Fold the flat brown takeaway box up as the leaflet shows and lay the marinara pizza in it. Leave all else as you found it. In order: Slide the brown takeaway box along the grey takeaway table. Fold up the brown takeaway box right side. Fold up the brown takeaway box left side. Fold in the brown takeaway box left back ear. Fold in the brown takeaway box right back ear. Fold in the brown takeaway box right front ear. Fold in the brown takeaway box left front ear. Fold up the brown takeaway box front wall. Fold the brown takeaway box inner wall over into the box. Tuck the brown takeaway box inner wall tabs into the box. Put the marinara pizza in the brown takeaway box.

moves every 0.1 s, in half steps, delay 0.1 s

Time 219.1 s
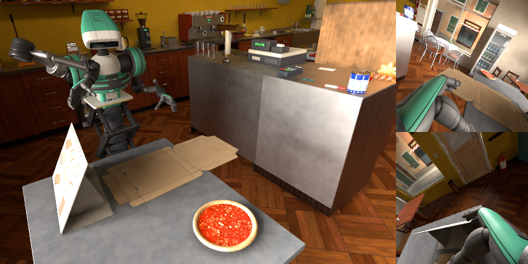C527 R356597538545544422411526464096t515488623i521606624m504606625r487607622l472604602e283542569 L442645627480543412404511527096t515512623i521394624m504394625r487393622l472396602e375642741

hold
B498498494
B492495480
B485490462
B480486447
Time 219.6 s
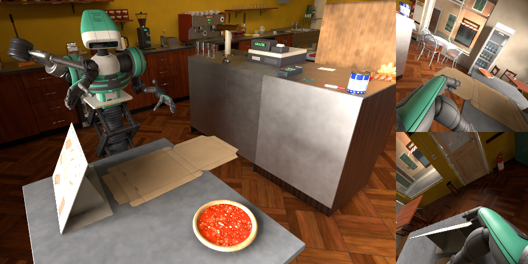C527 R350597538541545421409526467096t515488623i521606624m504606625r487607622l472604602e279542571 L438646623476543413405510531096t515512623i521394624m504394625r487393622l472396602e375642740

B477484439
B477485440
B480487449
B486491464
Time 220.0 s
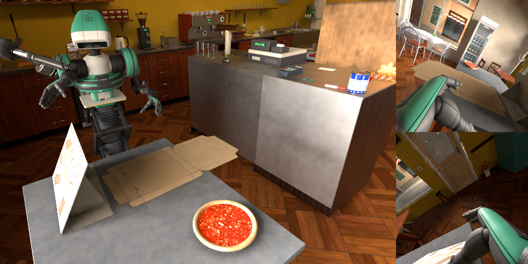C527 R315597542528544415405526483096t515488623i521606624m504606625r487607622l472604602e254542585 L417645611462543418412511546096t515512623i521394624m504394625r487393622l472396602e376642737

B494496483
hold
hold
hold
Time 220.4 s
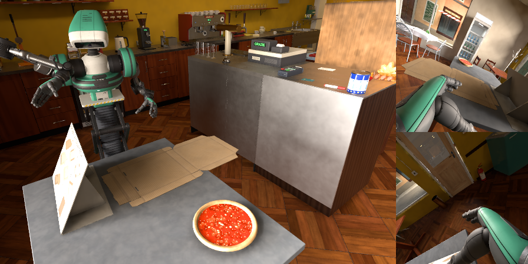C527 R308597544524544414404526487096t515488623i521606624m504606625r487607622l472604602e244542592 L412645608459543420414511550096t515512623i521394624m504394625r487393622l472396602e376642735

hold
hold
hold
hold
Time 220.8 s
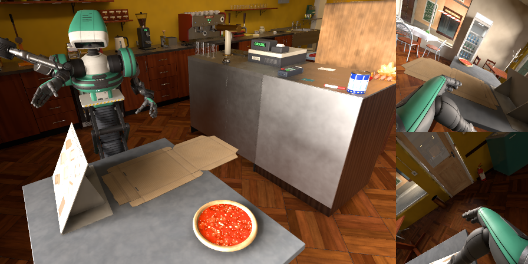C527 R307596544524544414404526487096t515488623i521606624m504606625r487607622l472604602e244542592 L412645608459543420414511550096t515512623i521394624m504394625r487393622l472396602e376642735

hold
hold
hold
hold
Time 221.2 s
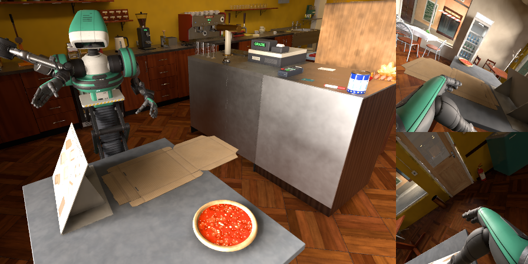C527 R308597544524544414404526487096t515488623i521606624m504606625r487607622l472604602e245542592 L412645608459543420414511550096t515512623i521394624m504394625r487393622l472396602e376642735

R498506501503500498500
R497516499508502493500e491506501
R496526500512502486500e484508505
R495536503518504480500e476512507
